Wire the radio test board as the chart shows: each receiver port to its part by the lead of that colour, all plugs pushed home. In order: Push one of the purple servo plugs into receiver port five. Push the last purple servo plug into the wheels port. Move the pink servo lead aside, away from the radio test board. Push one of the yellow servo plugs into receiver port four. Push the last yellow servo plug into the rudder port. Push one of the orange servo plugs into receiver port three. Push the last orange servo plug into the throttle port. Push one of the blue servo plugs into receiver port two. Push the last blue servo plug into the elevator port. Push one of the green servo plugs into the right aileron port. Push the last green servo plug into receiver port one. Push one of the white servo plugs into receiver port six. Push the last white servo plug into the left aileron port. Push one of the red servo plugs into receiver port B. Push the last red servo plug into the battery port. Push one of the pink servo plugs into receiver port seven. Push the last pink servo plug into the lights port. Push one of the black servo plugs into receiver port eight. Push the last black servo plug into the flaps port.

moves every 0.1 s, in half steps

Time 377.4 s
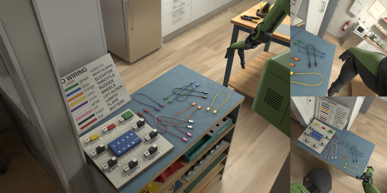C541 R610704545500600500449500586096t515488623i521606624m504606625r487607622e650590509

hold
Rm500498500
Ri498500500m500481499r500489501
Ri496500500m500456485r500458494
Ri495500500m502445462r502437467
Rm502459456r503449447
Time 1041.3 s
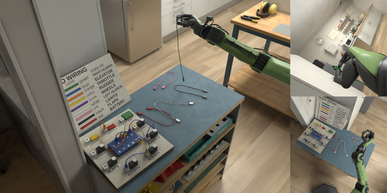C541 R533650562402496522522501598002t518534606i519557608m507545563r489542557e633694522

R423500462501478504500
R419500459501478504500
R416500457500480502500
R419502459502482502500
R423504462500484502500
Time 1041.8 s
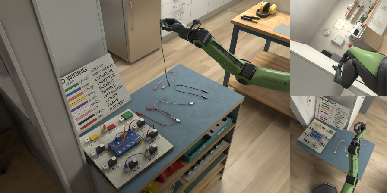C541 R510651550400494501501500600002t518534606i519558608m507545563r489542557e613699508

R430508467500488500500
R439514469500490500500
R448520473500490500500
R459528477500492498500
R468528484500494498500
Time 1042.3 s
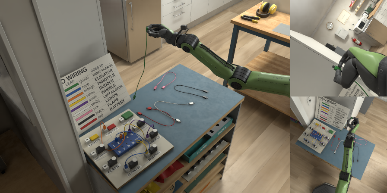C541 R494655542401494491491500600002t518534606i519558608m507545563r489542557e602696497

R475528488500496498500
R482524489
R486520492500498500500
R491514494500498500500
hold
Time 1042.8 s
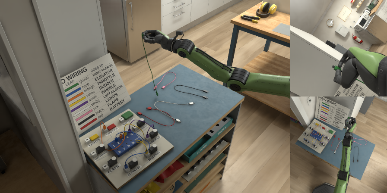C541 R490661540401495488488501599002t518534606i519558608m507545563r489542557e601696495

hold
R500500498
hold
hold
hold
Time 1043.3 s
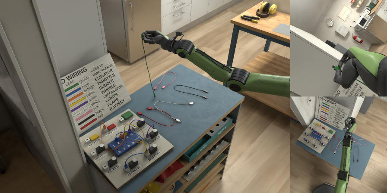C541 R489661540401495488488501599002t518534606i519558608m507545563r489542557e600697495

hold
hold
hold
hold
R508506480505496503500
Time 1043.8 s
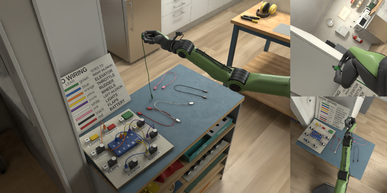C541 R489661540401495488488501599002t518534606i519558608m507545563r489542557e600697495

R516516456509492504500
R524528432515486505500
R527534417520482506500
R529540407522480506500
R530544402521478504500
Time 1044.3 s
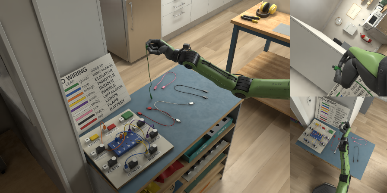C541 R495668523403493476477487596002t518534606i519558608m507545563r489542557e610711498

R530548402523478504500
R528552405525478503500
R529554407527478503500
R529558409527478503500
R530562411527480503500
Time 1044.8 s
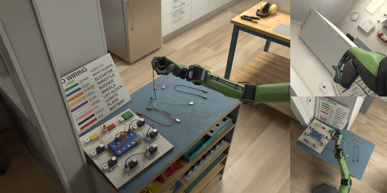C541 R502681498410499457460466585002t518534606i519558608m507545563r489542557e621723498

R530566415529482503500
R529570417531484502500
R527572421531486504500
R528576423531486504500
R527578428532490506500
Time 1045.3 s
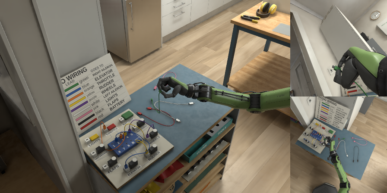C541 R508697479416509447451447569002t518534606i519558608m507545563r489542557e629734493

R525582430532492506500
R526584434534496506500
R525588440535500503500
R522586447537504503500
R520580455536506499500
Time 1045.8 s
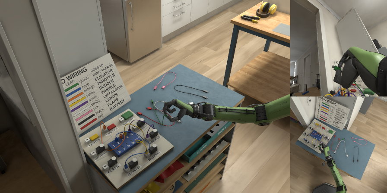C541 R514721461417523450452425546002t518534606i519558608m507545563r489542557e636745482

R517568462538510495500
R514558469537510491500
R513550475535510489500
R510542480534510485500
R509536482533510483500
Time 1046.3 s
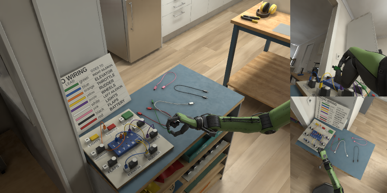C541 R517736454416543468449418525002t518534606i519558608m507545563r489542557e640750474

R507530482533510483500
R507530484533508483500
R506526487533506481500
R506526487532506477500
R503522485532504477500
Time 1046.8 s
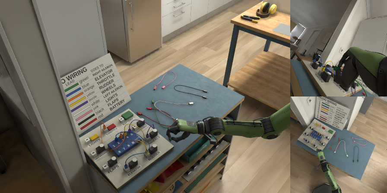C541 R518744451422561488438422507002t518534606i519558608m507545563r489542557e640752468

R504522487530502476500
R504520487528502474500
R504520487527500472500
R502520487525498471500
R502518487525496471500
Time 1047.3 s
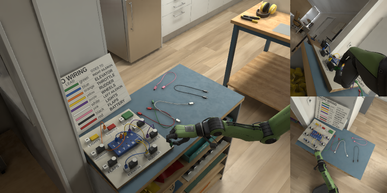C541 R519751449440579508420441488002t518534606i519558608m507545563r489542557e636752461

R502518489523496469500t500504498
R502518489520494468500
R500516490520494466500
R500514490518492466500
R500514492516492466500
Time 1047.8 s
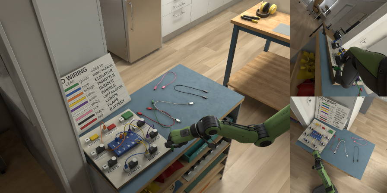C541 R521756447464591522408469475002t518534606i519558608m507545563r489542557e626748455

R500514492514492465500
R500514492514490465500
R500510492512490467500
R501506496506494478500
hold
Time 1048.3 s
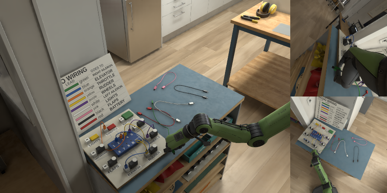C541 R522759445486595529406497467002t518534606i519557608m507545563r489542557e616742450

R502500500500500498500
hold
hold
R498508500502500487500
R498514500501502475500
